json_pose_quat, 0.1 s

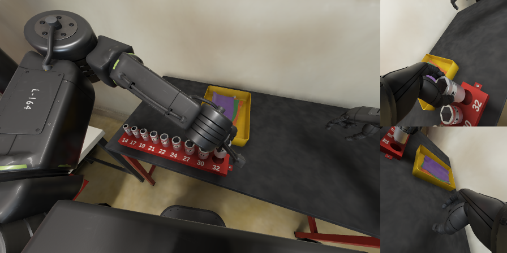R 419 -420 177, 10 -10 -99, 70 71 0, 25, tips 12 13 105, 13 66 105, 5 37 62, -8 34 56, -18 33 50. L 348 -69 139, 1 0 -100, -82 57 -1, 37, tips 13 -16 104, 20 -65 105, 5 -66 105, -9 -36 47, -18 -35 43. Base. Head 8 52. Camera 127 8 502, 61 9 -79, 14 -99 0
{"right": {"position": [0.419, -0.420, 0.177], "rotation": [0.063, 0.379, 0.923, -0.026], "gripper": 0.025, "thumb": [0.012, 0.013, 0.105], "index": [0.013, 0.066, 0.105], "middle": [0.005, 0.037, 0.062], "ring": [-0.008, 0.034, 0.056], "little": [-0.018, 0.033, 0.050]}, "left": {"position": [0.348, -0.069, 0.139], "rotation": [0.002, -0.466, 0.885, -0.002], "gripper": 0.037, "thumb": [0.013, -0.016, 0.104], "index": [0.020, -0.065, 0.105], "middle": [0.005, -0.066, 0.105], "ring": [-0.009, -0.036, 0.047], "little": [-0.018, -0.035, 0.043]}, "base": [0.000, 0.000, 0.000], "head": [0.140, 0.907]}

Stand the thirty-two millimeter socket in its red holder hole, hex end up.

{"right": {"position": [0.418, -0.420, 0.177], "rotation": [0.064, 0.379, 0.923, -0.026], "thumb": [0.012, 0.014, 0.105], "index": [0.013, 0.065, 0.105], "ring": [-0.008, 0.034, 0.055]}, "left": {"position": [0.347, -0.070, 0.108], "rotation": [0.001, -0.465, 0.885, -0.003], "gripper": 0.022, "thumb": [0.016, -0.049, 0.093], "index": [0.018, -0.048, 0.101], "middle": [0.005, -0.049, 0.100], "little": [-0.018, -0.035, 0.042]}, "head": [0.141, 0.907]}
